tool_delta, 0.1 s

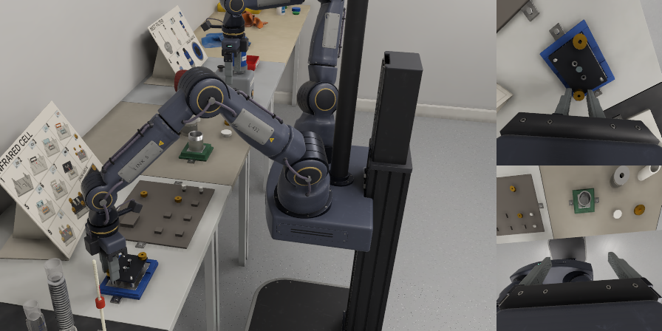R -39 586 1602, 0 100 0, 20 0 98, 110. L -316 854 981, 0 100 0, 65 0 -76, 29. Base. Camera 900, 1 50 87, 100 -1 0

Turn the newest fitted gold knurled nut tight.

R500500500500500500500 L500500500500500440500 B500500500
